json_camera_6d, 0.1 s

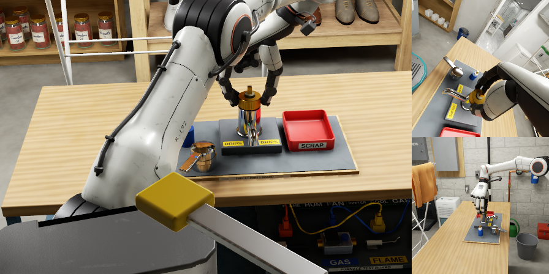R 93 -89 1481, 2 84 54, -99 -6 14, 44, tips 24 31 177, 35 97 178, 9 96 178, -14 61 79, -31 60 72. Camera 858, -3 -84 -54
{"arm": {"position": [0.093, -0.089, 1.481], "rotation": [-0.156, 0.535, -0.830, -0.988, -0.064, 0.144], "gripper": 0.044, "thumb": [0.024, 0.031, 0.177], "index": [0.035, 0.097, 0.178], "middle": [0.009, 0.096, 0.178], "ring": [-0.014, 0.061, 0.079], "little": [-0.031, 0.060, 0.072]}}

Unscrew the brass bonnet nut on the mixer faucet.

{"arm": {"position": [0.093, -0.088, 1.480], "rotation": [-0.444, 0.498, -0.745, -0.896, -0.220, 0.386], "gripper": 0.050, "thumb": [0.024, 0.028, 0.177], "index": [0.035, 0.102, 0.178], "middle": [0.009, 0.102, 0.178], "ring": [-0.014, 0.061, 0.081], "little": [-0.030, 0.059, 0.075]}}
